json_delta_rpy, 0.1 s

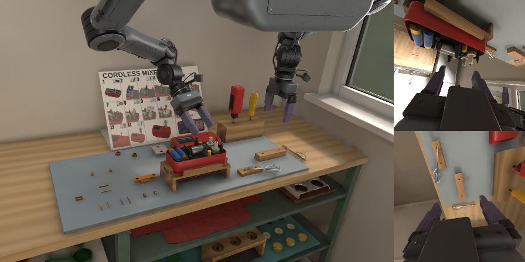R 255 -257 201, 0 0 -100, 100 5 0, 94. L 258 39 184, -69 -30 -66, 39 -92 1, 65. Base. Camera -599 491 642, 80 -41 -44, -42 -91 7

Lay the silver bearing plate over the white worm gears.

{"left": {"position": {"x": 11.0, "y": 7.2, "z": -6.2}, "rotation": {"roll": 0.9, "pitch": -3.0, "yaw": -6.6}, "grip": 0.77}}
